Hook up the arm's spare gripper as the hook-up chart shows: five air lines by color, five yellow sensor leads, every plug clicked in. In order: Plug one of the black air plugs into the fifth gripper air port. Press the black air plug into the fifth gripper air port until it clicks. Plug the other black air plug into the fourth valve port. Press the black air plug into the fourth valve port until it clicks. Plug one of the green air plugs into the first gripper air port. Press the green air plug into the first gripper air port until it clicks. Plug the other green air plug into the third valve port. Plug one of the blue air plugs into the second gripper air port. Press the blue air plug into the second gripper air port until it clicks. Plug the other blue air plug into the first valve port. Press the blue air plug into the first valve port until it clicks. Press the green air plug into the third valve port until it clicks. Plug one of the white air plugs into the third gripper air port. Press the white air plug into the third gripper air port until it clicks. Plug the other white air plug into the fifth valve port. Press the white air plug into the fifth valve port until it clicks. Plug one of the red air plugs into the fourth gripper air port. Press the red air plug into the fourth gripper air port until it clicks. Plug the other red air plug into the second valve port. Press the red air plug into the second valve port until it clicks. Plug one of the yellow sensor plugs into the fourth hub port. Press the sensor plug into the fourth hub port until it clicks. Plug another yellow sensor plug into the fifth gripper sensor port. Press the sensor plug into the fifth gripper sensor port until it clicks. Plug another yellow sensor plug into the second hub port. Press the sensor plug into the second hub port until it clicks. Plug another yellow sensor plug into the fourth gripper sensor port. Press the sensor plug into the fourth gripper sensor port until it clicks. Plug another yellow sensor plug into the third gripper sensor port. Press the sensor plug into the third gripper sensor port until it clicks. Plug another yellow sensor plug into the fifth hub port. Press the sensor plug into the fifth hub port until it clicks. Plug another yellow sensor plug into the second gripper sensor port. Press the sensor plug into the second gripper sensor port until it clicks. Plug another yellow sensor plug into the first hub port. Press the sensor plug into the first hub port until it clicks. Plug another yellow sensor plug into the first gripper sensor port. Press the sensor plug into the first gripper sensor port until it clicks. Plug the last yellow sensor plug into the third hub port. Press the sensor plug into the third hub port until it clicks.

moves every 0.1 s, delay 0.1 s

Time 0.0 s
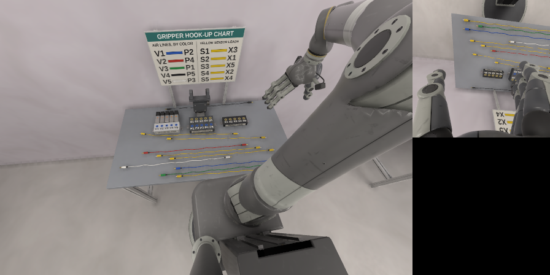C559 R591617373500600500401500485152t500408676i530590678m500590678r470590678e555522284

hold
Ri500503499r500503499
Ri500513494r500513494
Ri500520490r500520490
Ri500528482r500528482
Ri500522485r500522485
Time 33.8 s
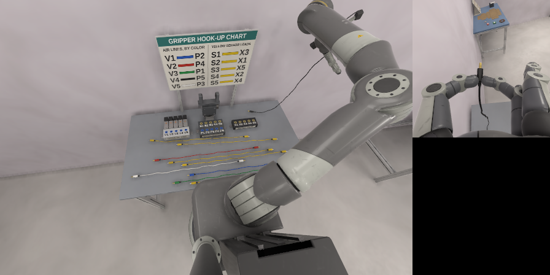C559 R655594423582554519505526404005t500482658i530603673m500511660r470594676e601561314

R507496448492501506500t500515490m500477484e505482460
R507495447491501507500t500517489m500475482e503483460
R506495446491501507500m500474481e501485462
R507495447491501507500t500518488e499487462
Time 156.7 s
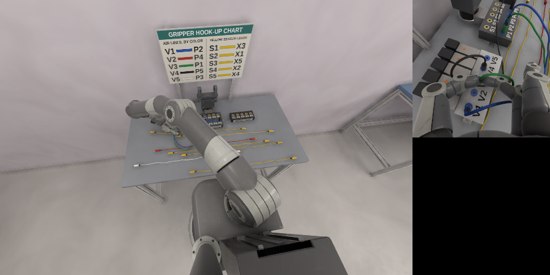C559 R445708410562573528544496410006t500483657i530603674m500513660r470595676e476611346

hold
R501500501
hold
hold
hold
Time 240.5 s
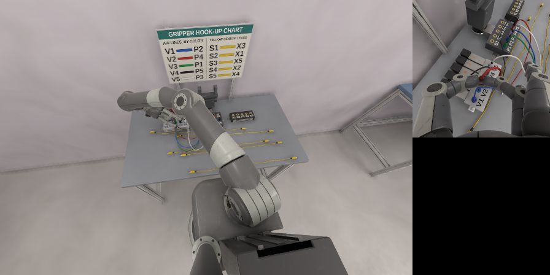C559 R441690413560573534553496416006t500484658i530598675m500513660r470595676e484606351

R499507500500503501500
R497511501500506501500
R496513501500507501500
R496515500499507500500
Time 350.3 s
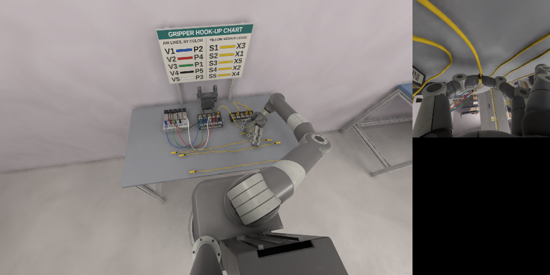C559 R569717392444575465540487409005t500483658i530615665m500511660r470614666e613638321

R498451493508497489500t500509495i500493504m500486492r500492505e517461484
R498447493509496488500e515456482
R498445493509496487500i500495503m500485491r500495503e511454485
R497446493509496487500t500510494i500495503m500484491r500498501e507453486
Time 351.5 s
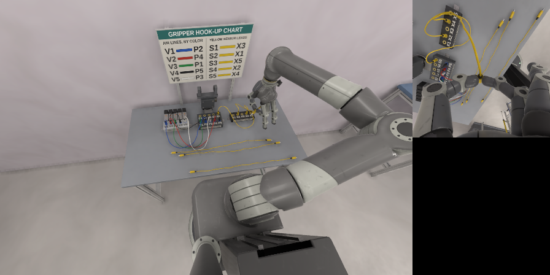C559 R567648384501600501551500414005t500483659i530604672m500511661r470604671e620579300

R497448493509496487500t500514491i500498501m500478486r500498501e483460482
R497448493509496487500e482462480
R498447492509496486500t500515490i500498501m500477484r500497501e482466480
R498448492509496486500e482470480
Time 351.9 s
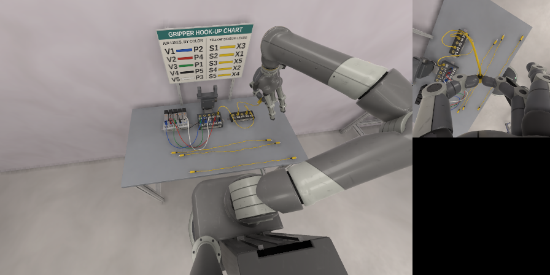C559 R567625381521597516556501417005t500483659i530602672m500511661r470602673e612561292

R498449493509497487500t500516489i500497501m500476483r500498501e482472479
R498449493509497487500i500497501m500475483r500498501e482475480
R498451493509496487500e484479481
R496461492509497488500t500517489i500498501m500474482r500497502e487484483
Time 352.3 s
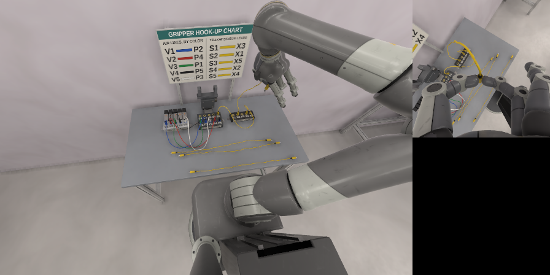C559 R566601378538587531561501421005t500483659i530599674m500511661r470600673e605549282

R494476491507498490500e490489488
R491497490505498492500t500518488i500498502m500473481r500497502
R488518489503499495500t500517489i500497502m500475482r500497501
R485534488t500515490i500496502m500477485r500497501
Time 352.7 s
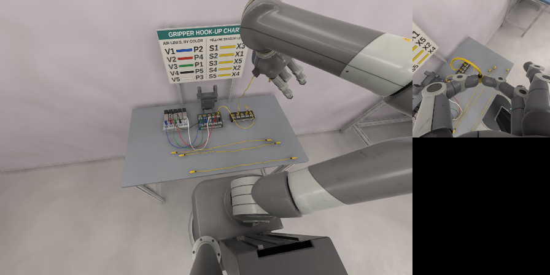C559 R564590374549576542565501424005t500483659i530597675m500511661r470597675e601544276

R483543487t500512492i500495502m500482488r500495502e498499507
R482547487t500510494i500496502m500485491e497499511
R482548486t500512492i500499501m500483489r500498501e494496513
R481548488t500513491i500501500m500480487r500501500e490494517
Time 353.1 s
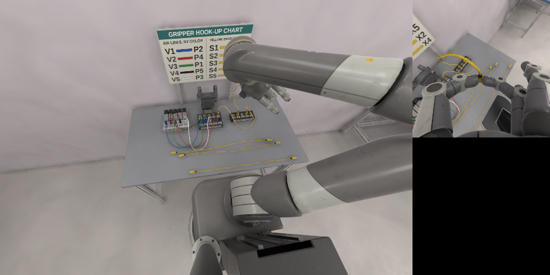C559 R556608368551574543565500424005t500483659i530593677m500511661r470593677e599543279

R481546492t500515490m500478485r500502499e487493522
R482544500500499500500t500517489i500501499m500475483e483493529
R482541510500498500500t500518488m500473481e480495536
R482536519500497501500e474493536
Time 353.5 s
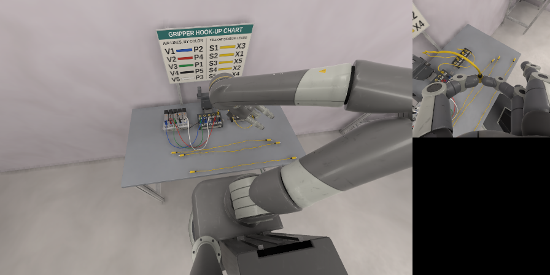C559 R549626365551574543565500424005t500483659i530593677m500511661r470593677e591539289

R484530525500497501500e467489529
R485526527500497500500e464490526
R485525528500496501500e475501531
R486525529500496501500e490513538
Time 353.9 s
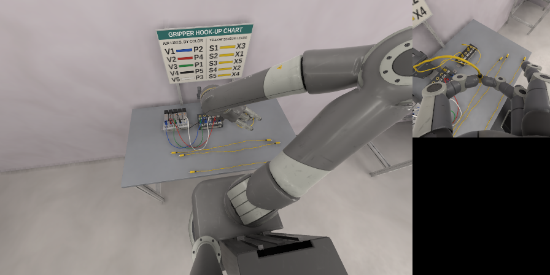C559 R541643375551573545567499426005t500483659i530594677m500511661r470594676e575534304

R486527531501497501500e496523544
R484530534501497500500e497530547
R482533537501496500500e495535548
R481534538501496500500e494537545
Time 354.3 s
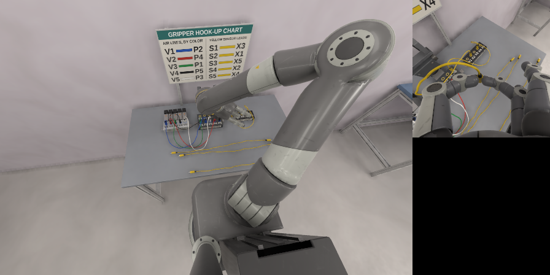C559 R534656389549573548570499429005t500483659i530594676m500511661r470594676e570543323

R482534537501496500500e493538541
R482533537501496500500e492539537
R482533538501496500500e491540534
R482534538501496500500e490541531
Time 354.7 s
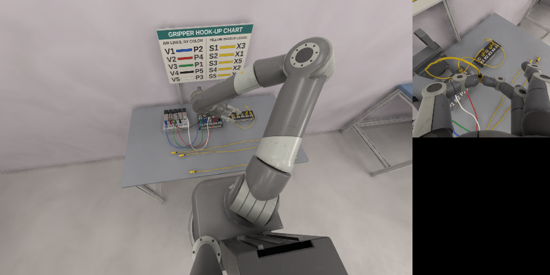C559 R526671405547572551574499433005t500483659i530594676m500511661r470594676e566560342

R483534536501496500500e489540527
R485534532501496499500e488538523
R487533527502496498500e487536520
R489533521504497497500e486534517
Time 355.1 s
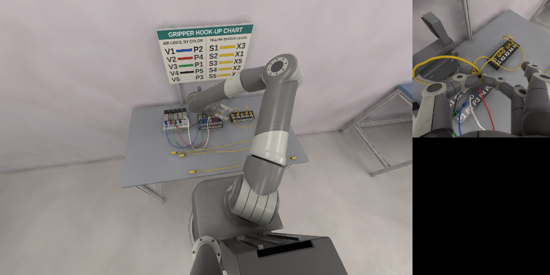C559 R519686421546571554577498436005t500483659i530594676m500511661r470594676e560577354

R492531516504497497500e485531514
R495528512504497496500e487527511
R497524508504498497500e488524509
R498518506503499498500
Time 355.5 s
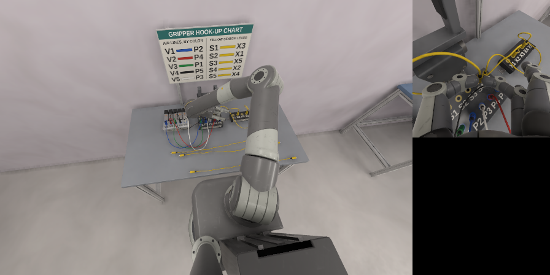C559 R515698428547567558579497439005t500483659i530594676m500511661r470594676e553591361

R499511504502499498500
Rt500517489i500499500m500475483r500499500
R500501500t500514492i500496502m500480488r500496502
Rt500511494m500485491
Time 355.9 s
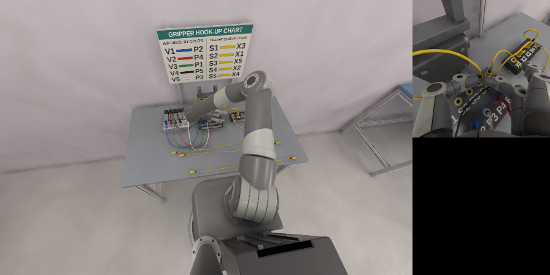C559 R514705430548562561580497440005t500483659i530594677m500511661r470594676e550596363

Ri500499501r500499501
Ri500501499m500485491r500501499
hold
Ri500513494r500513494
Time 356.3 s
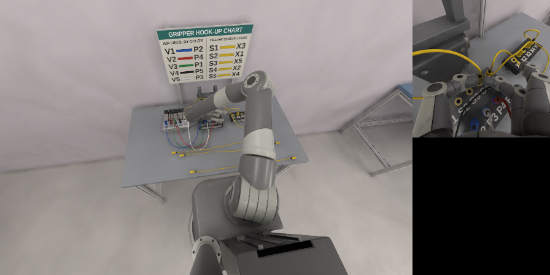C559 R514705430548562562580497440004t500483659i530591678m500511661r470592677e550596363

Ri500516492r500516492
Ri500516491r500516491
Ri500516490r500516490
Ri500515489r500515489
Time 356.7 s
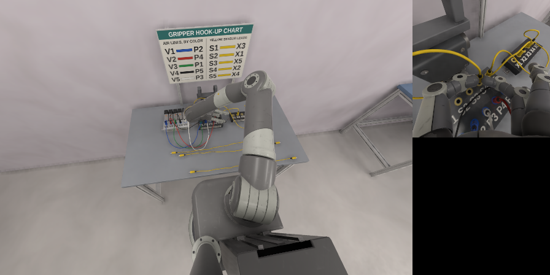C559 R514705430548562561580497440004t500483659i530607669m500511661r470608669e550596363

Ri500513490r500513490
Ri500511491r500511491
Ri500506495r500506495
hold
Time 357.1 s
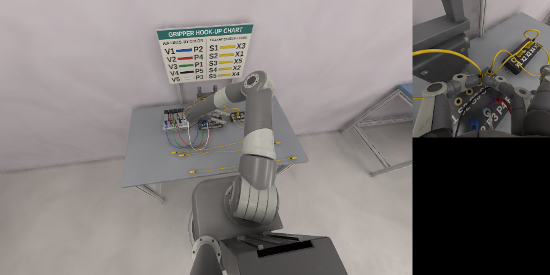C559 R514705430548562561580497440004t500483659i530624658m500511661r470624657e550596363

hold
R500496500
R500491500
R500485500
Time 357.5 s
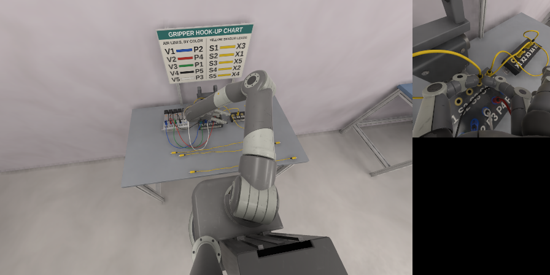C559 R514704430548562562580497441004t500483659i530625657m500511661r470625656e550595363

R501479500e507485495
R502473499e508480493
R503468497e508476491
R505465493e510473489
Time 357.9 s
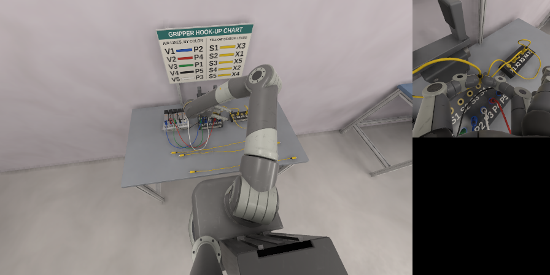C559 R514695430548563562580497441004t500483659i530625657m500511661r470625656e552588360

R510463489e512468485
R515461484e515464481
R518460480e518462477
R520459478e518461473
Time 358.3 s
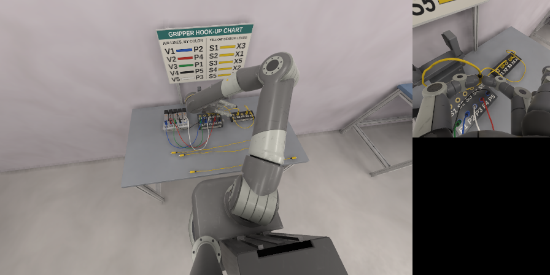C559 R518679425548562562581497441004t500483659i530625657m500511661r470625656e558574354

R521459477e518460468
R521459477e516461465
R521459477e515463462
R521458477e514463458
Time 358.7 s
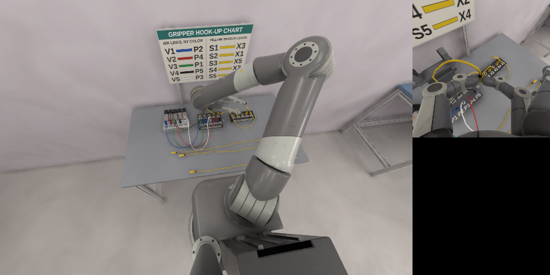C559 R527661415547563562581497441004t500483659i530625657m500511661r470625656e566557340

R521459477499501500500e512465454
R522464477499501501500e512469453
R523469478498502502500e513474453
R523474480497502503500e508476452
